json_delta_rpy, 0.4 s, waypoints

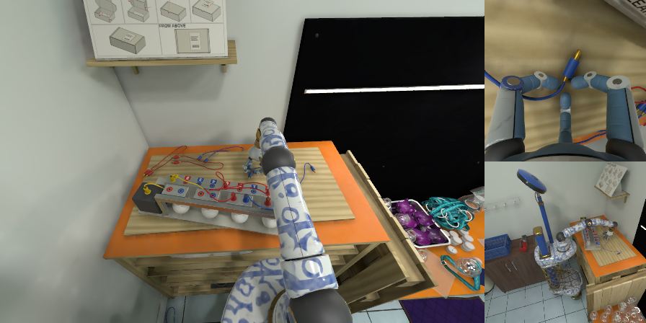R 654 74 875, -18 28 -94, 44 88 18, 22, tips 0 -18 132, 17 9 133, -16 10 132. Base. Head -3 46. Camera 20 147 1598, 70 -3 -72, -5 -100 0

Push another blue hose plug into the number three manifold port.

{"arm": {"position": {"x": 0.3, "y": 0.3, "z": 0.1}, "rotation": {"roll": 0.1, "pitch": 0.0, "yaw": 0.0}, "grip": 0.10, "thumb": {"thumb_x": 0.0, "thumb_y": 3.6, "thumb_z": 1.5}, "index": {"index_x": -4.0, "index_y": -2.0, "index_z": 0.0}, "middle": {"middle_x": 3.7, "middle_y": -2.5, "middle_z": 0.5}}, "head": {"pan": -0.1, "tilt": 0.0}}
